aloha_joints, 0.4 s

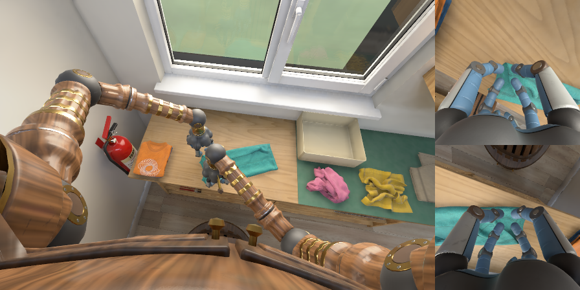R joints 46 6 -94 98 6 -98 -16, 417 68 932, -1 0 -100, 43 90 -1, 29, tips 0 -24 179, 24 0 179, 0 24 179, -24 0 179. L joints 37 71 -131 93 64 -53 -111, 572 175 932, 0 0 -100, 100 -4 0, 30, tips 0 25 179, 24 0 179, 0 -25 179, -25 0 179. Torso joints 670. Base. Camera 101 12 1896, 46 7 -88, 15 -99 0
[0.642, 1.248, -2.281, 1.618, 1.119, -0.924, -1.930, 0.15, 0.000, 0.025, 0.179, 0.024, 0.000, 0.179, 0.000, -0.025, 0.179, -0.025, 0.000, 0.179, 0.795, 0.101, -1.636, 1.711, 0.102, -1.709, -0.271, 0.15, 0.000, -0.024, 0.179, 0.024, 0.000, 0.179, 0.000, 0.024, 0.179, -0.024, 0.000, 0.179, 0.670, 0.000, 0.000, 0.000]

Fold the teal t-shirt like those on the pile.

[0.634, 1.212, -2.285, 1.584, 1.100, -0.915, -2.143, 0.15, 0.000, 0.025, 0.179, 0.025, 0.000, 0.179, 0.000, -0.024, 0.179, -0.024, 0.000, 0.179, 0.464, 0.177, -1.425, 1.617, 0.177, -1.644, -0.164, 0.15, 0.000, -0.024, 0.179, 0.025, 0.000, 0.179, 0.000, 0.025, 0.179, -0.025, 0.000, 0.179, 0.670, 0.000, 0.000, 0.000]
